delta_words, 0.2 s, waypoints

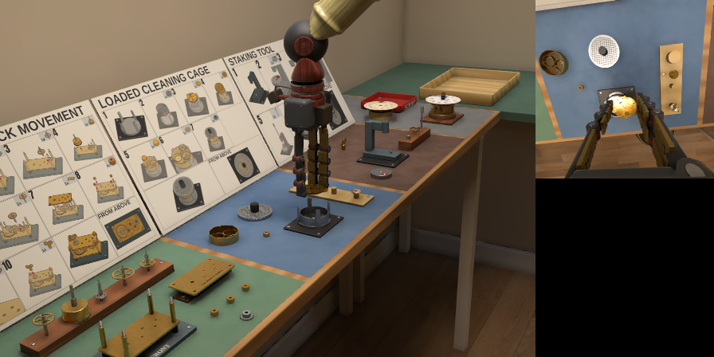R 60 481 1198, 0 100 1, 61 -1 79, 46. Base. Camera 562, -2 37 93, 100 5 0

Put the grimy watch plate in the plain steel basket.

R right 1 down 8 near 21 tipaway 0 close 3 B500500500
